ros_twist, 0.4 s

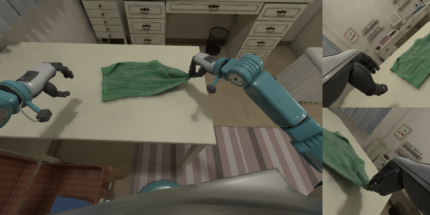R 557 -214 875, 35 13 -93, 87 32 37, 0, tips 15 38 125, 21 50 126, 4 47 124. L 518 246 939, 44 -11 -89, -86 21 -46, 44, tips 15 -17 124, 21 -76 126, 4 -76 125. Base. Head -10 58. Camera 164 -12 1279, 52 -9 -85, -17 -99 0

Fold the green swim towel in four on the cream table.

right_twist: {linear: {x: 0.000, y: 0.000, z: 0.000}, angular: {x: 0.00, y: 0.00, z: 0.00}}
right_gripper: {position: 0.000}
right_thumb: {thumb_x: 0.000, thumb_y: 0.000, thumb_z: 0.000}
right_index: {index_x: 0.000, index_y: 0.000, index_z: 0.000}
right_middle: {middle_x: 0.000, middle_y: 0.000, middle_z: 0.000}
left_twist: {linear: {x: 0.027, y: -0.040, z: -0.068}, angular: {x: 0.12, y: 0.25, z: -0.32}}
left_gripper: {position: 0.042}
left_thumb: {thumb_x: 0.000, thumb_y: -0.003, thumb_z: 0.001}
left_index: {index_x: 0.000, index_y: 0.004, index_z: 0.000}
left_middle: {middle_x: 0.000, middle_y: 0.004, middle_z: 0.000}
cmd_vel: {linear: {x: 0.000, y: 0.000}, angular: {z: 0.000}}
head: {pan: 0.00, tilt: 0.00}
